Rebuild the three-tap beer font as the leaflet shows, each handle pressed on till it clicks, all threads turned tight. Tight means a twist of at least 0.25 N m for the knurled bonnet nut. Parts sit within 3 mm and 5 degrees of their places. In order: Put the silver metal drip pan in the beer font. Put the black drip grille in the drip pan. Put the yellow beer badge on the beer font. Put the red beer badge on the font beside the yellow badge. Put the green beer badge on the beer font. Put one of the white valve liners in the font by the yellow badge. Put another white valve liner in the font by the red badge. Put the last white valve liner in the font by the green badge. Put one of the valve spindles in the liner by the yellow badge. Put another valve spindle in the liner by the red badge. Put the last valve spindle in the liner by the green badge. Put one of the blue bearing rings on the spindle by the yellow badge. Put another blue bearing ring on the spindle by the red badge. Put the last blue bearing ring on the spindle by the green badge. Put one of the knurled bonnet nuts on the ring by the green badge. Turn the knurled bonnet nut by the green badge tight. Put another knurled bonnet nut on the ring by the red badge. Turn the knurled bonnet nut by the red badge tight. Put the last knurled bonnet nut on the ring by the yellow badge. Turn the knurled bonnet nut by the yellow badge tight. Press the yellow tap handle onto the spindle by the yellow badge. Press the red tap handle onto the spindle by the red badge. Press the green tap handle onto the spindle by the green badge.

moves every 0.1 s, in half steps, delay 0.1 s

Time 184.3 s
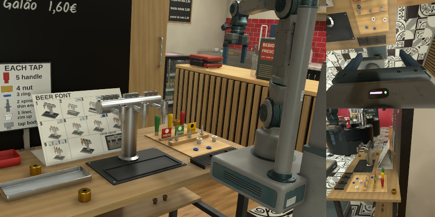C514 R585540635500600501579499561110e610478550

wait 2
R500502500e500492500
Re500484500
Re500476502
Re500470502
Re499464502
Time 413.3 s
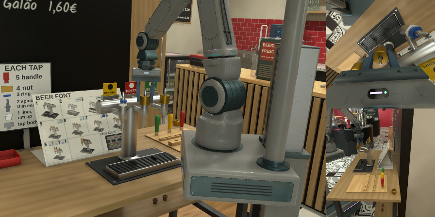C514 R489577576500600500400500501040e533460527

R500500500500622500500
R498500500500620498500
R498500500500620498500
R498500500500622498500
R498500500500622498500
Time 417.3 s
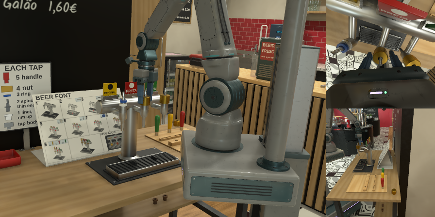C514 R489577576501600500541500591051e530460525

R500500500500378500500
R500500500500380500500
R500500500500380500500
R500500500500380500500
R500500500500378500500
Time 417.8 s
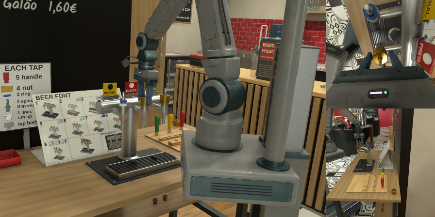C514 R489577576500600500435500576051e532460527

R500500500498378500500
R500500500498380500500
R500500500500388502500
R500500500500430502500
R500498500500474500500
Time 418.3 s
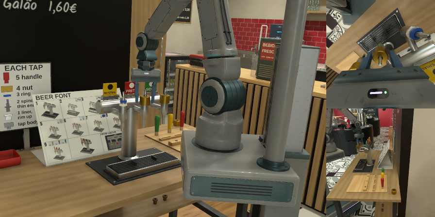C514 R489577576500600500403500477051e533460528

R500500500
hold
R500500500500508500475
R500500500500548500500
R500500500500588500500
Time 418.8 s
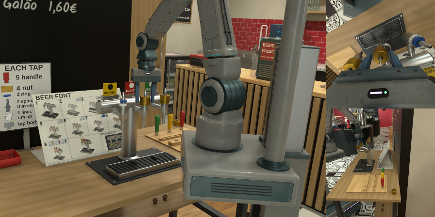C514 R489577576500600500405500467046e533460528

R500500500500608500500
R500500500500612500500
R500500500500612500500
R498500500500612498500
R498500500500612498500
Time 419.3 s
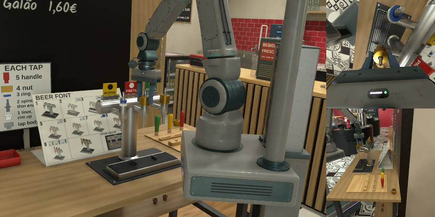C514 R489577576500600500418500557040e532460527

R498500500500612498500
R498500500500612498500
R496500501500614500500
R497500503500614500500
R497500503500612500500
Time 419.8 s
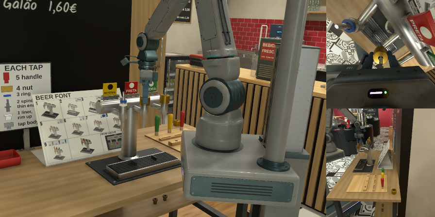C514 R489577575500600500508500600040e531460525

R497500503500612500500
R497500503500612500500
R497500505500612500500
R497500505500612498500
R497500505501612498500
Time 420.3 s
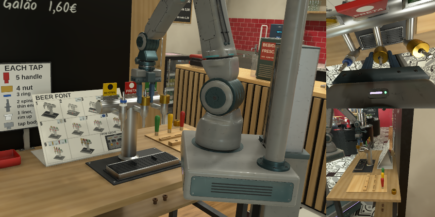C514 R489577575500600500590500543040e529460524

R499500504501612498500
R499500504501612498500
R499500504501612498500
R499500504500612498500e496502499
R501500504500612500500
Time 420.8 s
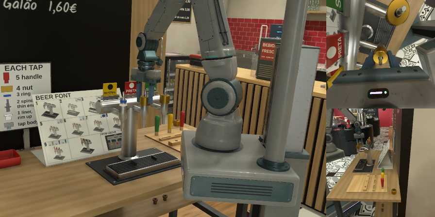C514 R489577575500600500583500444040e527460522

R501500504500614500500
R501500504500614498500
R501500504500612498500
R500500502500612498500
R500500502500612500500
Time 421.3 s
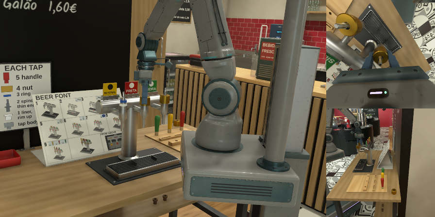C514 R488577576500600500493500400040e525461521

R500500502500598500511
R500500502500522500500
R500500500500442500500
R502500500500402500500
R502500500500394500500
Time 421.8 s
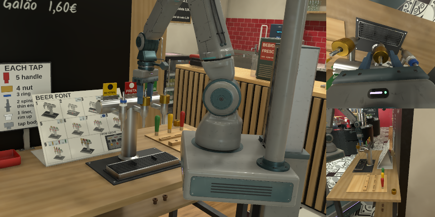C514 R488577576500600500454500411051e524461520

R500500500500394500500
R500500500500394500500
R500500500498396500500
R500500500498396500500
R500500500500394500500
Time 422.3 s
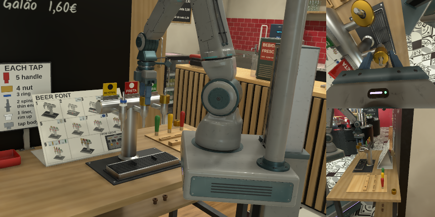C514 R489577576500600500548500413051e526460522

R500500500500394502500
R500500500499396502500
R500500500500396500500
R500500500500394500500
R500500500500394500500
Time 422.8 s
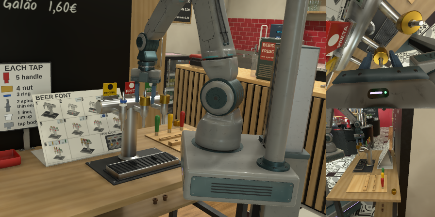C514 R489578576500600500600500491051e528460524

R500498500500396500500
R500498500500396500500
R500500500500396500500
R500500500498394500500
R500500500498394500500
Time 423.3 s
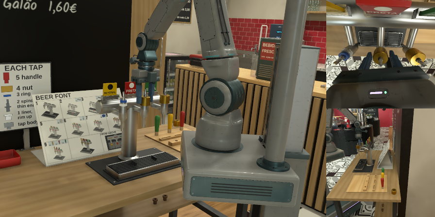C514 R489577576500600500563500578051e530460525

R500500500500396500500
R500500500500396502500
R500500500500410502476
R500500500500482500500
R500500500500560498500
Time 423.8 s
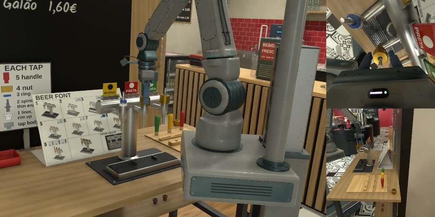C514 R489577576500600500474500597049e531460526

R499500502500598500500
R499500502500606500500
R499500502500608500500
R499500502500610498500
R499500502500608498500
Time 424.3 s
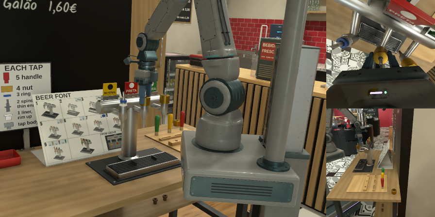C514 R489577575500600500548500588040e530460525

R499500502502608500500
R499500502502608500500
R499500502502608500500
R499500502500608498500
R499500502500608498500
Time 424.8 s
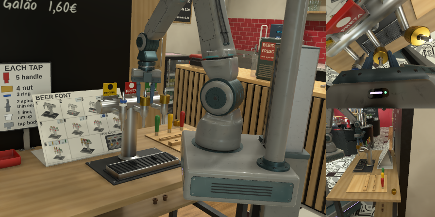C514 R489578575500600500600500508040e529460524

R499500502500608498500
R499500502500608498500
R499500502500608498500
R499500502500608498500
R499500502500608498500
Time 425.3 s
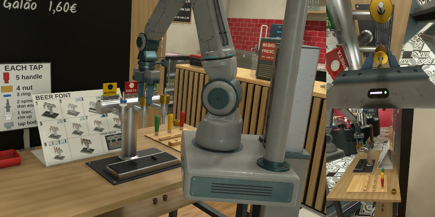C514 R489578576500600500562500422040e527460522

R499500502500608498500e491500498
R499500502500608498500
R499500502500600500500
R499500502500564500500
R499500502500526500500
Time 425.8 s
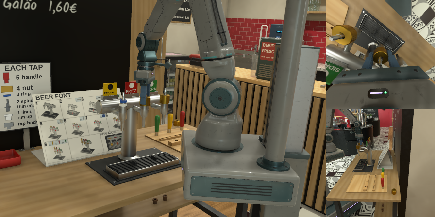C514 R489578576500600500471500404040e524461520

hold
hold
R499500502500508500500
R499500502500516500500
R499500502500520500500
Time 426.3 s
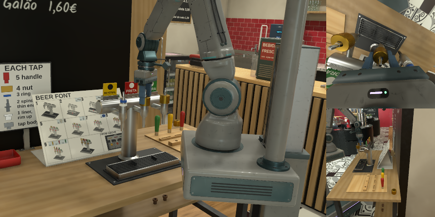C514 R489578575500600500459500409040e524461520

R499500502500520500500
R499500502500520500500
R499500502500520500500
R499500502500520500500
R499500502500520500500
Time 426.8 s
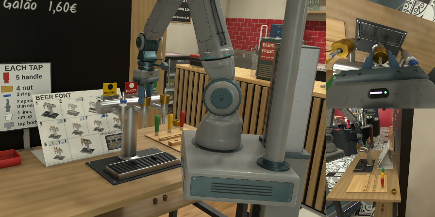C514 R489578575500600500445500417040e523461520

R499500502500520500500
R499500502500522500500
R499500502500522500500
R499500502500518500500
R499500502500512500500
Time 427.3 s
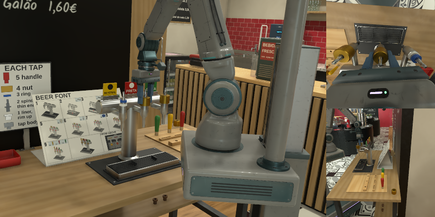C514 R489578575500600500430500428040e523461519

hold
hold
R499500502500454500512
R499500502500408500500
R499500502500390500500
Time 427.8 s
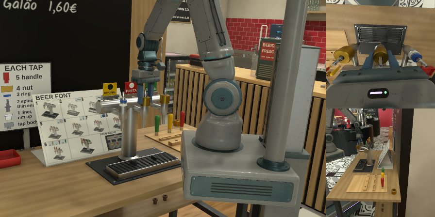C514 R489578575500600500437500423040e523461519

R500500500500388500500
R502500500500388500500
R500500500498388500500
R500500500498388500500
R500500500500388502500
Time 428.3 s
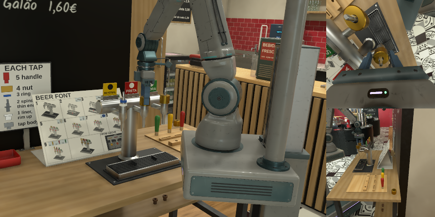C514 R489578576501600500534500406052e525460522

R500500500500388502500
R500500500498388500500
R500500500498388500500
R500500500500388500500
R502500500500386500500
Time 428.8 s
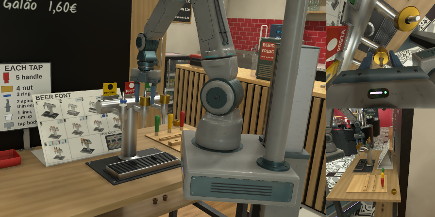C514 R488578576500600500598500482052e528460524

R500500500500386500500
R500500500500388502500
R500498500500388502500
R500498500500388500500
R500500500500388500500
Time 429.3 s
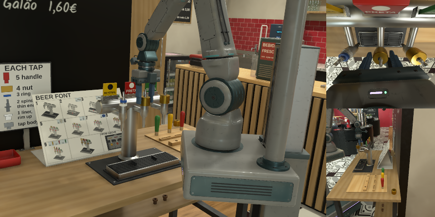C514 R489578576500600500564500577052e530460525

R500502500500388500500
R500500500500402500475
R500500500500478500500
R500500502500558500500
R500500502500596500500
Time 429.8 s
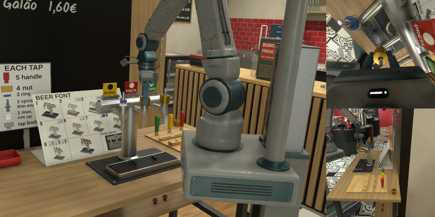C514 R489578575500600500492500600040e531460526

R500500502500604500500
R500500502500606500500
R500500502500606498500
R500500502500606498500
R500500502500600498500
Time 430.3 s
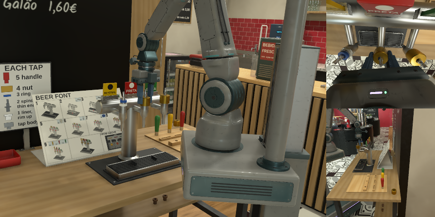C514 R489578576500600500575500566040e529460525

R500500500500478500500
hold
hold
hold
hold
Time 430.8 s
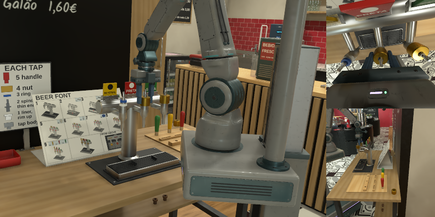C514 R489578576500600500582500557040e529460525

R502500500500504500500
R502500500500512500500
R502500500500520500500
R500500500500522500500
R500500500500518500500
R500500500500512500500
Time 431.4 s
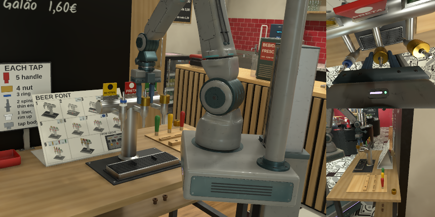C514 R489578576500600500587500550041e529460525

R500500500500510500500
R500500500500508500500
R500500500500508500500
R500500500500510500500
R500500500500514500500
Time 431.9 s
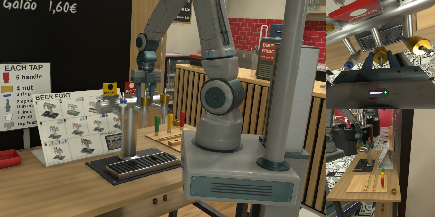C514 R489578576500600500590500543040e529460524

R500500500500518500500
R500500500500520500500
R500500500500520500500
R500500500500520500500
R500500500500522500500
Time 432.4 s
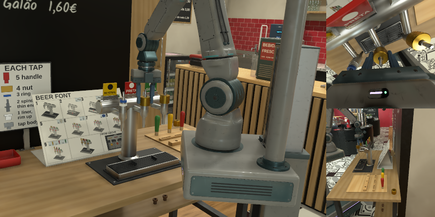C514 R489578576500600500595500530040e529460524

R500500500500518500500
R500500500500512500500
R500500500500508500500
R500500500500508500500
R500500500500510500500
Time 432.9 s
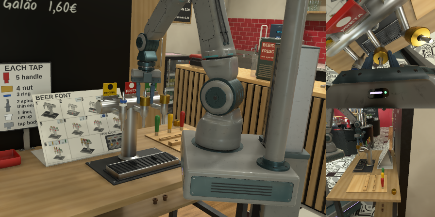C514 R489578576500600500598500519040e528460524

R500500500500510500500
R500500500500514500500
R500500500500518500500
R500500500500520500500
R500500500500520500500
